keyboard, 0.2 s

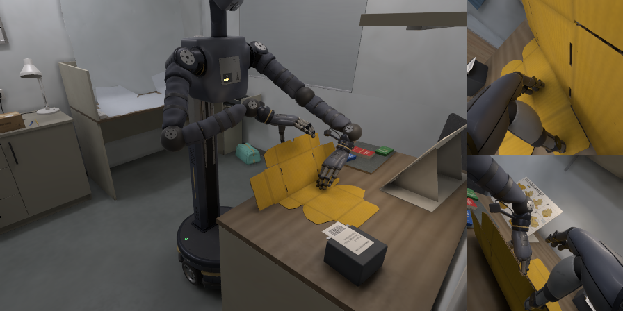R 246 420 1022, 46 88 -9, 87 -47 -16, 96, tips 14 -13 122, 21 106 124, 4 106 125, -13 107 122, -28 104 102. L 387 607 1019, -1 100 -2, 78 2 63, 96, tips 16 11 123, 21 -106 124, 4 -108 125, -13 -107 122, -28 -104 102. Base. Camera 1442, 0 43 90, 100 1 0

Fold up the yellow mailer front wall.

-
